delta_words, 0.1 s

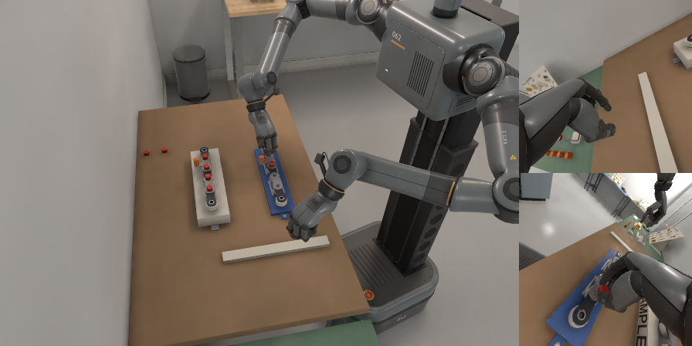R 15 932 1101, 2 100 -1, 33 -2 -94, 11, tips 17 35 122, 25 63 124, 6 61 123, -14 43 56. L 100 857 673, 0 100 -1, 82 0 58, 13, tips 16 -26 123, 25 -67 125, 6 -44 75, -13 -40 66. Base. Camera 1012, -1 69 72, 100 2 0

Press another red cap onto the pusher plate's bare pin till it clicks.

R right 3 down 8 away 2 tipnear 1 tipright 1 close 11t502514495i499491497m500494497r500500500 L right 0 open 1t500499500i500501500m500500500r500500500 B500500500
